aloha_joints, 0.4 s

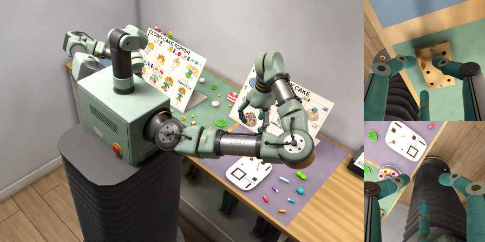R joints 131 67 -98 124 -110 134 7, 331 -328 1172, 0 0 -100, -100 -5 0, 53, tips 0 -35 147, 30 17 147, -30 18 146. L joints 65 71 -90 118 -134 86 39, 371 366 821, 0 0 -100, 97 24 0, 58, tips 0 22 147, 20 -11 147, -56 -33 147. Torso joints 387. Base. Camera -528 -752 2018, 54 49 -68, 70 -72 4
[1.140, 1.232, -1.578, 2.059, -2.344, 1.509, 0.681, 0.41, 0.000, 0.022, 0.147, 0.020, -0.011, 0.147, -0.056, -0.033, 0.147, 2.286, 1.175, -1.707, 2.158, -1.913, 2.336, 0.123, 0.38, 0.000, -0.035, 0.147, 0.030, 0.017, 0.147, -0.030, 0.018, 0.146, 0.387, 0.000, 0.000, 0.000]

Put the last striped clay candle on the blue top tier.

[1.140, 1.233, -1.578, 2.060, -2.344, 1.509, 0.682, 0.35, 0.000, 0.016, 0.149, 0.015, -0.008, 0.149, -0.056, -0.032, 0.147, 2.286, 1.175, -1.707, 2.158, -1.913, 2.336, 0.123, 0.37, 0.000, -0.035, 0.147, 0.030, 0.017, 0.147, -0.030, 0.018, 0.146, 0.387, 0.000, 0.000, 0.000]
